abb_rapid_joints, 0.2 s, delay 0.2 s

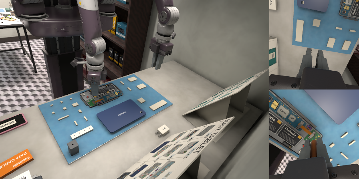R joints -19 39 35 92 0 13 -34, 410 -64 93, 0 0 -100, 80 -60 0, 16. L joints 0 29 34 74 -1 42 -90, 514 201 217, 0 0 -100, -100 1 0, 14. Torso joints 868. Base. Camera 932 -361 578, -55 58 -60, 64 75 14
T_ROB_R: MoveAbsJ [-19.0,39.3,34.9,92.3,0.1,12.7,-33.9], vmax, fine, tool0;
T_ROB_R: g_MoveTo 16.1;
T_ROB_L: MoveAbsJ [0.3,29.1,34.2,74.1,-0.8,42.1,-90.3], vmax, fine, tool0;
T_ROB_L: g_MoveTo 14.2;
Set_torso [867.9];
Set_base [0.0,0.0,0.0];

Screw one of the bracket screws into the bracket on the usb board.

T_ROB_R: MoveAbsJ [-18.5,39.6,35.2,92.0,0.9,12.6,20.4], vmax, fine, tool0;
T_ROB_R: g_MoveTo 9.0;
T_ROB_L: MoveAbsJ [0.3,29.1,34.2,74.0,-0.8,42.2,-90.3], vmax, fine, tool0;
Set_base [0.0,-0.1,0.0];
